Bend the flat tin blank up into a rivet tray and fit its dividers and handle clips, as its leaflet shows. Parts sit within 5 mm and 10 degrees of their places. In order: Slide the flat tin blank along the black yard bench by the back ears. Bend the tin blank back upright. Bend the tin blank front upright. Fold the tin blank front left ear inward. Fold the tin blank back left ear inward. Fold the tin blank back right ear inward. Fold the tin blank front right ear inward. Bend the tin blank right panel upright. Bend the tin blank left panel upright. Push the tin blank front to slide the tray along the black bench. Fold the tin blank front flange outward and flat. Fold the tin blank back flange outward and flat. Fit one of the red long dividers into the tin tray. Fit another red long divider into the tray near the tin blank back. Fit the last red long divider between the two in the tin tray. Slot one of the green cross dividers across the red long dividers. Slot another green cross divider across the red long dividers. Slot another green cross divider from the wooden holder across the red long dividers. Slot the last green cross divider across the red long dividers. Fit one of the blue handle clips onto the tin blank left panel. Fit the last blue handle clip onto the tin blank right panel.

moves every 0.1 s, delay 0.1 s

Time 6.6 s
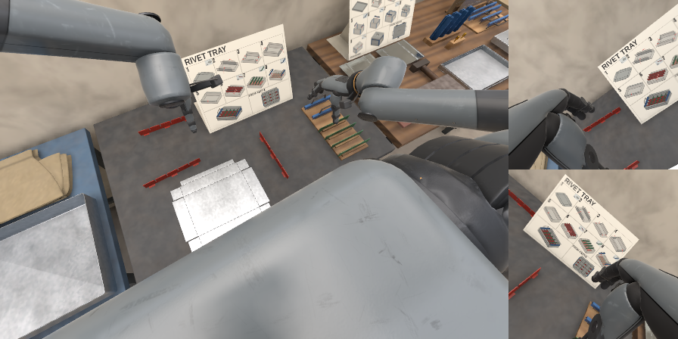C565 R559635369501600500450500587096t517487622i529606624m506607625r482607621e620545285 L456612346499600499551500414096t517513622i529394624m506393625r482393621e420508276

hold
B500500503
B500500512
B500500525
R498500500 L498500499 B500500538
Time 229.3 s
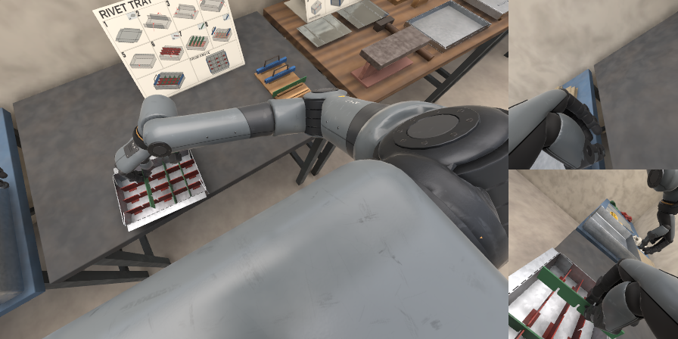C565 R426639313491600502411492456000t517542623i524554624m506553624r486543557e540588326 L344622301500600500572500431012t516468623i525439625m506439625r487460567e380544200

R499506501496496499500
R499510501495496499500
R499513501495496500500
R499514500
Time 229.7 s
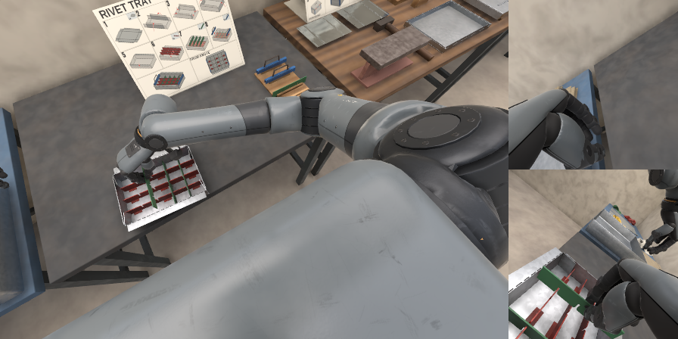C565 R426643313492600495413490451000t517542623i524554624m506553624r486543557e537588326 L344622301500600500572500431012t516468623i525439625m506439625r487460567e380544200

R500514500
R501513500
R500511500
R500512499
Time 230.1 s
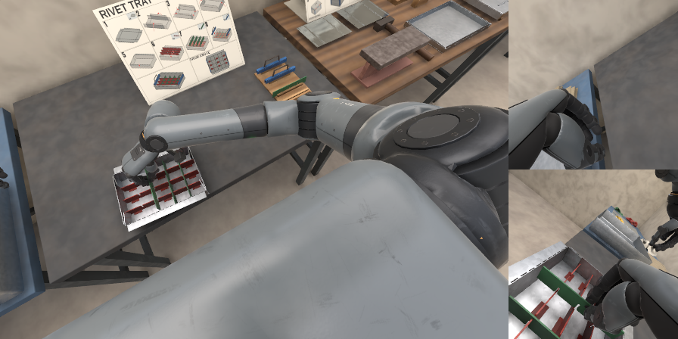C565 R426649313492599494414490451000t517542623i524554624m506553624r486543557e536589324 L344622301500600500572500431012t516468623i525439625m506439625r487460567e380544200

R500514500
R500513500
R501514501
R501515501
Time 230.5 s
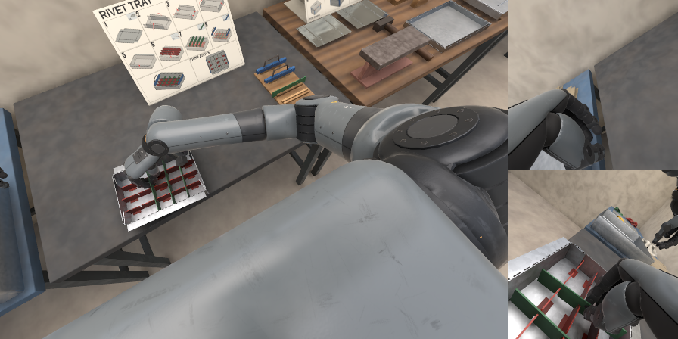C565 R425652313490599494414489451000t517542623i524554624m506552623r486543557e535591324 L344622301499600500572501431012t516468623i525439625m506439625r487460567e379544201

Rt506535480i498481491
hold
R501514502
R501513501t504528486i499485493m500487493
R501506501500500499500t501510497i500495498m500495498
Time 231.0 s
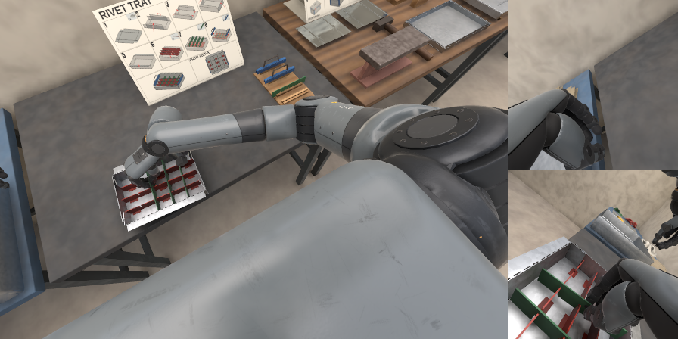C565 R425652313490599494414489451000t517542623i524554624m506552623r486543557e535591324 L344622301499600500572501431012t516468623i525439625m506439625r487460567e379544201

R500500500500500500500t500499500i500501500m500501500
R500499500t500499500i500501500
Rt500499500i500501500m500501500
Rt500499500i500502500m500502500
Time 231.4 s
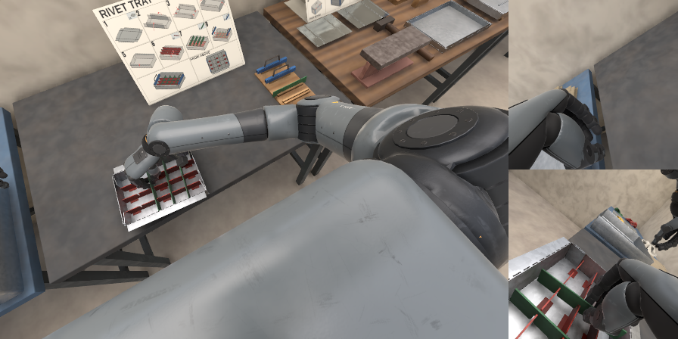C565 R426651313490599495414489451000t517539623i524556625m506554624r486543557e537590323 L344622301500600500572500431012t516468623i525439625m506439625r487460567e380544200

Rt500495500i501505500m500506500r500499501
R500499500501501499500t500492500i501506500m500508500r500499505
R500498500501502498500t500494500m500506500r500499505
R500497500501502498500i500502500m500503501r500499505
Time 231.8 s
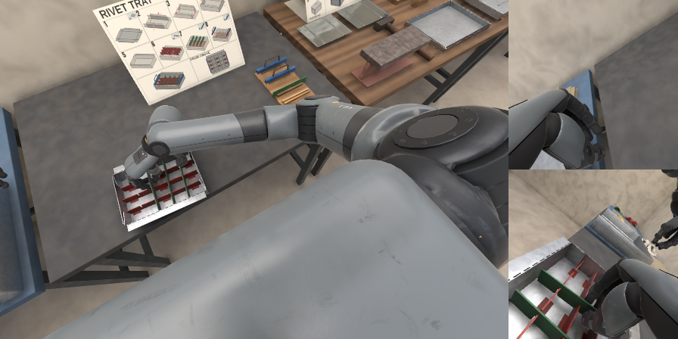C565 R426651313492600495413490452013t517532623i525562625m506562624r487542561e537590323 L344622301500600500572500431012t516468623i525439625m506439625r487460567e380544200

R500497500502502498500r500499505
Rr500499504
Rr500499503
hold
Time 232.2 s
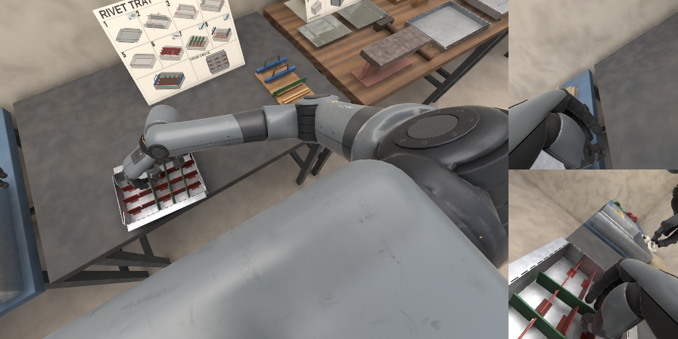C565 R426650313493600497412493453015t517531623i525562625m506563625r487540566e536590323 L344622301500600500572500431012t516468623i525439625m506439625r487460567e380544200

Rt500504500i500495500m500495500
hold
Rt500504500i500495500m500494500
Rt500504500i500495500m500494500
Rt500504500i500495500m500494500
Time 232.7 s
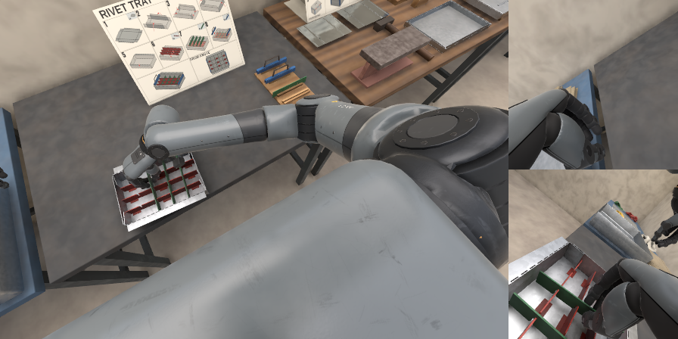C565 R426650313493600497412493453005t517536623i524557625m506557625r487540567e536590323 L344622301500600500572500431012t516468623i525439625m506439625r487460567e380544200

Rt500504500i500495499
Rt500500499i500499499m500499499
Rt502514495i499493497m500493496r500500499
Rt504528487i499486494m500487492r500500497
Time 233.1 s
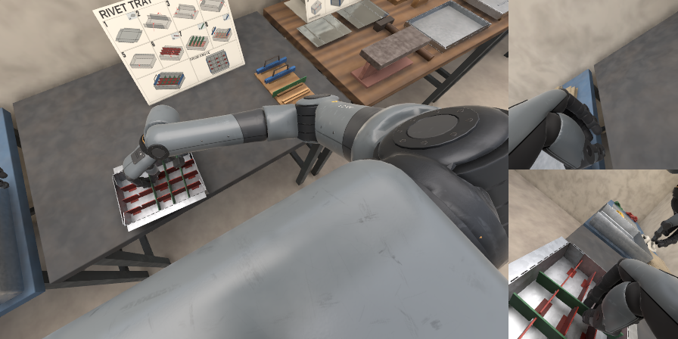C565 R426650313493600497412493453000t517537623i524554624m506553625r487540567e536590323 L344622301500600500572500431012t516468623i525439625m506439625r487460567e380544200

Rt505536480i498481491m500483489
Rr500500497
Ri498481491m500483490r500500497
Rt506533482r500500497
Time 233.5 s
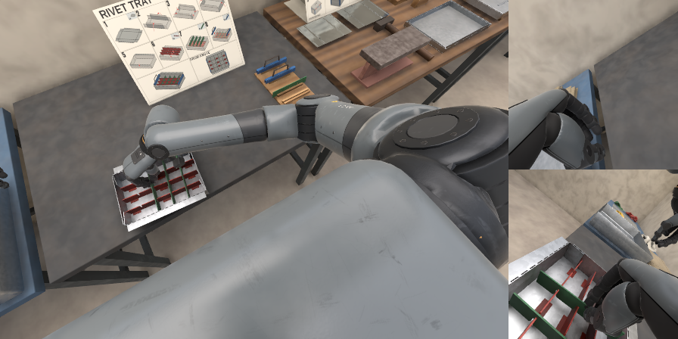C565 R426650313493600497412493453000t517541622i524553624m506552624r487540562e536590323 L344622301500600500572500431012t516468623i525439625m506439625r487460567e380544200

Rr500500497
hold
R501497500i498480490r500501497
R501492500
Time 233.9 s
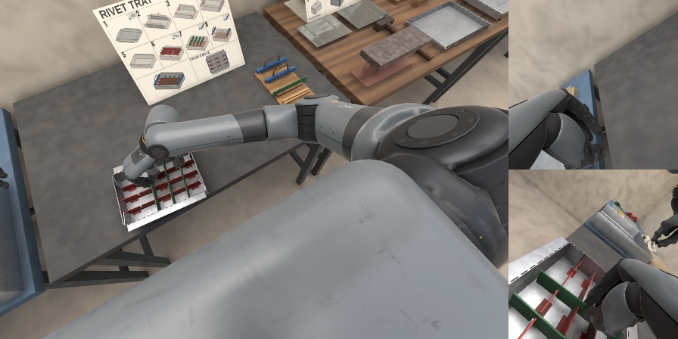C565 R426650313493600497412493453000t517541622i524553624m506552624r487540559e537590323 L344622301500600500572500431012t516468623i525439625m506439625r487460567e380544200

R500487501499499500500
R500484501498499499500r500501499
R499484502496497497500
R499485503492495495500
